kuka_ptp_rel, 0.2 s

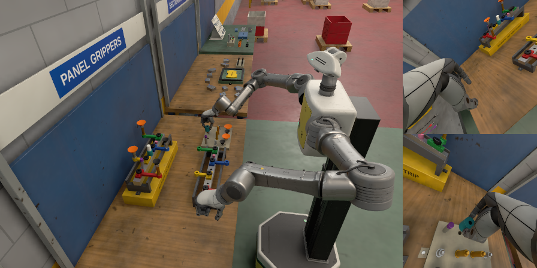R joints 53 62 -72 114 31 -74 93, 658 -285 136, 1 -1 -100, 95 -32 1, 13, tips 15 30 134, 16 71 135, 7 48 68, -11 46 61. L joints 92 117 -101 121 95 -40 11, 502 551 333, 0 0 -100, -98 20 0, 26, tips 14 -21 134, 16 -80 136, 7 -47 80, -11 -44 71. Torso joints 845. Base. Camera 380 1150 1134, 18 -79 -58, -98 -18 -5

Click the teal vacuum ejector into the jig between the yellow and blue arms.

R: PTP_REL {A1 3.86, A2 -1.20, A3 -0.63, A4 4.15, A5 2.22, A6 -2.42, A7 -1.29}
R: GRIP(0.0)
L: PTP_REL {A1 0.13, A2 0.01, A3 0.15, A4 -0.04, A5 0.15, A6 -0.26, A7 -0.05}
L: GRIP(26.3)
SET_torso({t1 -1.5})
